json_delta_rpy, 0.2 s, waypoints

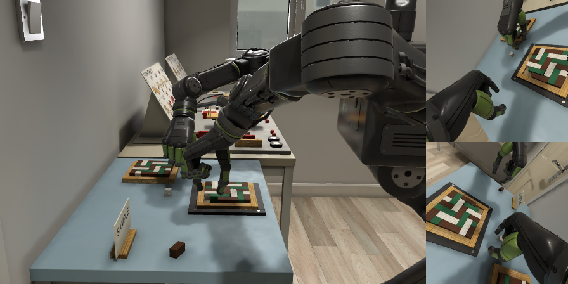R 491 -42 59, -1 0 -100, 3 100 0, 20, tips 15 22 124, 15 71 126, 6 44 74, -10 40 66, -21 39 60. L 406 158 100, -5 1 -100, -92 39 5, 20, tips 15 -22 124, 15 -70 125, 7 -44 74, -10 -40 66, -22 -39 59. Base. Camera 318 911 419, 10 -95 -28, -99 -11 1

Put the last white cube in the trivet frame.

{"right": {"position": {"x": 39.8, "y": 36.9, "z": -13.8}, "rotation": {"roll": 0.1, "pitch": -0.1, "yaw": -2.7}, "grip": 0.20, "thumb": {"thumb_x": 0.1, "thumb_y": -0.2, "thumb_z": 0.0}, "index": {"index_x": -0.2, "index_y": 0.2, "index_z": 0.0}, "middle": {"middle_x": -0.4, "middle_y": -0.6, "middle_z": -0.5}, "little": {"little_x": -0.6, "little_y": -0.1, "little_z": 0.0}}, "left": {"position": {"x": 15.0, "y": 56.2, "z": 15.5}, "rotation": {"roll": -1.3, "pitch": -2.5, "yaw": -11.3}, "thumb": {"thumb_x": 0.0, "thumb_y": -0.3, "thumb_z": 0.5}, "index": {"index_x": -0.1, "index_y": -1.1, "index_z": 0.5}, "middle": {"middle_x": 0.0, "middle_y": 0.0, "middle_z": 0.1}, "ring": {"ring_x": 0.0, "ring_y": -0.1, "ring_z": 0.1}, "little": {"little_x": 0.2, "little_y": 0.0, "little_z": 0.1}}, "base": {"forward": -0.1, "left": 0.4, "turn_left": 0.0}}
